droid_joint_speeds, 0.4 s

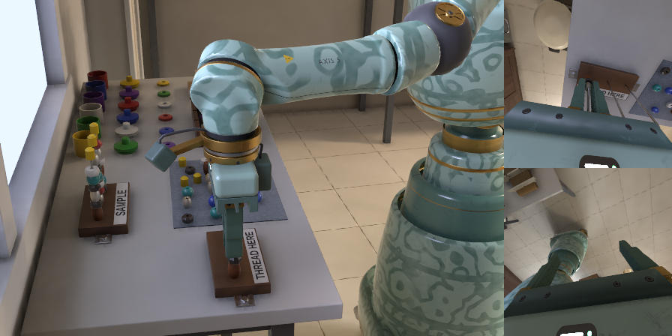R joints 2 120 20 136 -88 90 -157, 334 -307 276, 0 0 -100, 0 -100 0, 110. L joints 63 54 -33 44 94 -111 21, 511 616 66, 0 0 -100, 12 -99 0, 12. Torso joints 282. Camera 501 1329 520, -2 -90 -44, -100 2 -1

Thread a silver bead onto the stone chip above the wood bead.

[0.00, 0.00, 0.00, 0.00, 0.00, 0.00, 0.00, 0.00, 0.01, 0.00, 0.00, -0.01, 0.00, 0.00, 0.00, 0.74, 0.000]
